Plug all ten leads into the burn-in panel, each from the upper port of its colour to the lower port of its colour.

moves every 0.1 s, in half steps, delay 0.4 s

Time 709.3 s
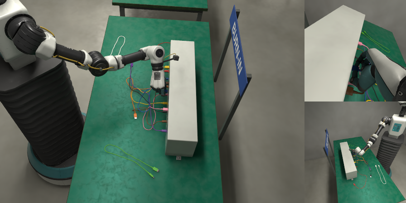C555 R523805480530595495484500401003t517534606i519558608m507545563r490543556l478542551e437752481

R510492499502500498500
R510494501494502499500
R508492503496500499500
R510492501502498500500
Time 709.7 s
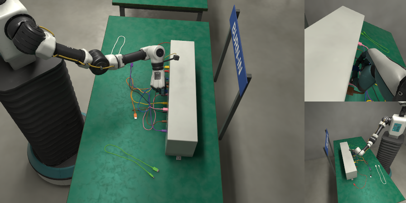C555 R523805480529595494483499401003t517534606i519558608m507545563r490543556l478542551e438751482

R510492501504498499500
hold
R508492501502500498500
hold
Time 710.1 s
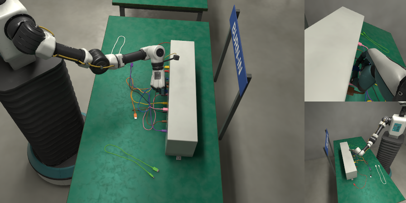C555 R523805480530595493483498401002t516534605i519558608m507545563r490543556l478542551e438751483

hold
hold
R508490501494500501500
R506490499490500501500
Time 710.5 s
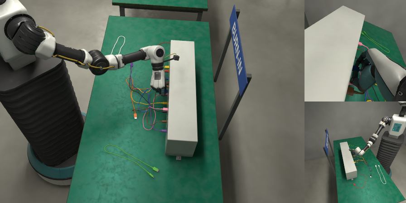C555 R523805480530595494484499401002t516534606i519558608m507545563r490543556l478542551e438751482

R506490499498500498500
R506490499508500497500
R506490499516498496500
R506488499516498496500t507518489
R506488499502498500500
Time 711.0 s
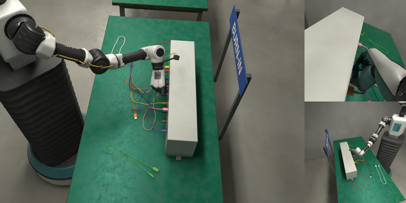C555 R523805479529595491483496401003t516534606i519558608m507545563r490543556l478542551e438750483

R506488501488498502500
R507490503480500501500
R506490501482502501500
R506492499494502499500
